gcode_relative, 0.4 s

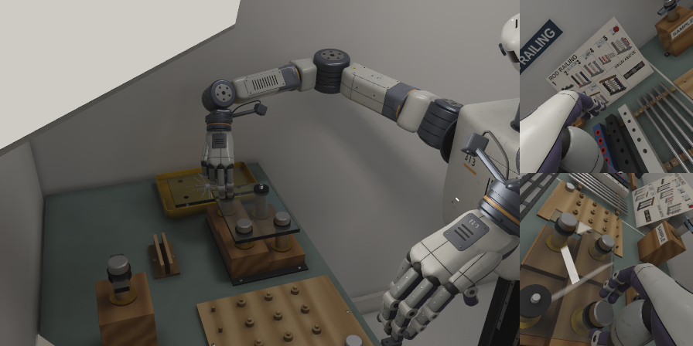R 552 -369 925, 0 0 -100, 27 96 0, 43, tips 15 18 124, 24 76 125, 6 76 125, -10 40 66, -22 39 60. L 459 306 1135, 0 0 -100, -100 0 0, 96, tips 15 12 123, 21 -106 124, 4 -106 125, -13 -107 122, -28 -104 102. Base. Camera 798 692 1596, -26 -83 -50, -96 30 0

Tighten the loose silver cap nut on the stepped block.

T1 G91 G1 X-0.4 Y0.3 Z0.2 A0.1 B-0.3 C47.7 S43.3
